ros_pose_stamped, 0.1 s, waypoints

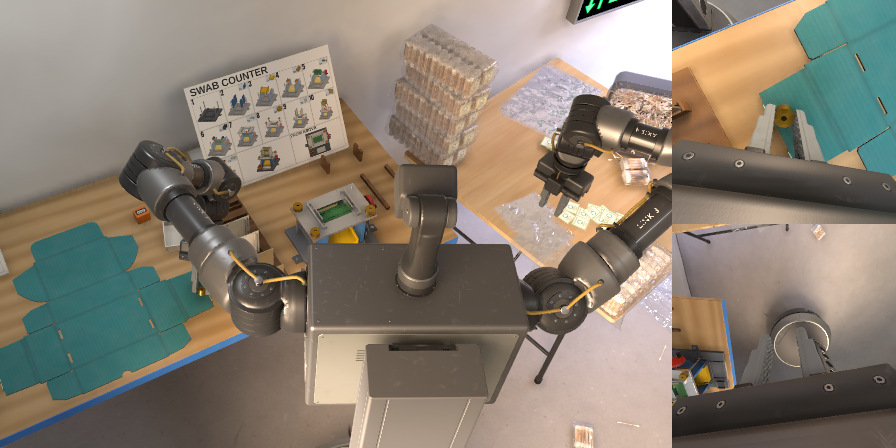R 411 -371 311, 0 0 -100, -70 -71 0, 29. L 384 415 32, -50 10 -86, 20 98 0, 22. Base. Camera -680 214 1557, 64 -6 -77, -4 -100 5
right_pose: {position: {x: 0.4108, y: -0.3708, z: 0.3110}, orientation: {x: 0.925, y: -0.381, z: 0.001, w: 0.002}}
right_gripper: {position: 0.0288}
left_pose: {position: {x: 0.3841, y: 0.4149, z: 0.0318}, orientation: {x: -0.095, y: -0.959, z: -0.028, w: 0.266}}
left_gripper: {position: 0.0221}
base: {forward: 0.0000, left: 0.0000, turn_left: 0.000}

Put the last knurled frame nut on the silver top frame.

right_pose: {position: {x: 0.4092, y: -0.3706, z: 0.3113}, orientation: {x: 0.925, y: -0.381, z: 0.002, w: 0.002}}
left_pose: {position: {x: 0.3869, y: 0.4159, z: 0.0422}, orientation: {x: -0.100, y: -0.994, z: -0.001, w: 0.044}}
left_gripper: {position: 0.0003}
base: {forward: -0.0002, left: 0.0000, turn_left: -0.001}
